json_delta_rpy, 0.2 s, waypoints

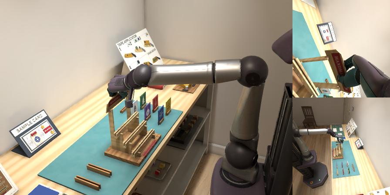R 565 -61 248, 14 -60 -79, 99 3 15, 1, tips 15 38 124, 23 57 125, 6 52 125, -10 42 58, -22 41 53. Base. Camera 160 902 796, 25 -84 -47, -96 -27 -2

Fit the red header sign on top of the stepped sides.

{"arm": {"position": {"x": -0.6, "y": 0.5, "z": -2.6}, "rotation": {"roll": 0.0, "pitch": 1.2, "yaw": 0.5}, "grip": 0.00, "thumb": {"thumb_x": -1.4, "thumb_y": 4.7, "thumb_z": -1.6}, "index": {"index_x": 0.0, "index_y": -1.9, "index_z": -0.6}, "middle": {"middle_x": 0.0, "middle_y": -4.5, "middle_z": -2.2}, "ring": {"ring_x": -0.1, "ring_y": 0.5, "ring_z": -0.6}, "little": {"little_x": 0.3, "little_y": 0.0, "little_z": 0.1}}}
